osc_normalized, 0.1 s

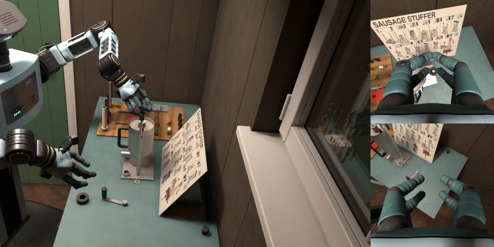R 534 -291 1147, 46 54 -71, 76 -64 0, 28, tips 19 -22 131, 19 22 131, -19 22 131, -19 -23 131. L 569 118 1133, 69 2 -72, 4 -100 2, 0, tips 19 7 130, 19 -7 130, -19 -13 131, -19 17 131. Base. Camera 918 -950 1870, -14 81 -57, 96 26 13

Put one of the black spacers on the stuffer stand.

[0.000, 0.000, 0.000, 0.000, 0.000, 0.000, 0.49, 0.000, 0.000, 0.000, 0.000, 0.000, 0.000, 0.000, 0.000, 0.000, 0.000, 0.000, 0.000, 0.001, 0.000, -0.085, 0.000, 0.000, 0.000, 1.00, 0.000, 0.000, 0.000, 0.000, 0.000, 0.000, 0.000, 0.000, 0.000, 0.000, 0.000, 0.000, 0.000, 0.000, 0.000]
